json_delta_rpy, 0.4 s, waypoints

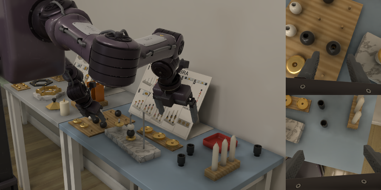R 392 -345 270, 41 13 -90, 29 -96 0, 110. L 419 183 69, 57 17 -80, 29 -96 0, 50. Base. Camera -353 -1063 709, 60 72 -34, 77 -64 0

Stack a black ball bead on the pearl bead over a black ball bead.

{"right": {"position": {"x": -0.2, "y": 0.0, "z": 0.0}}, "left": {"position": {"x": 27.7, "y": 7.8, "z": -37.6}, "rotation": {"roll": 0.2, "pitch": 0.1, "yaw": 0.1}}, "base": {"forward": 0.1, "left": 0.0, "turn_left": 0.0}}
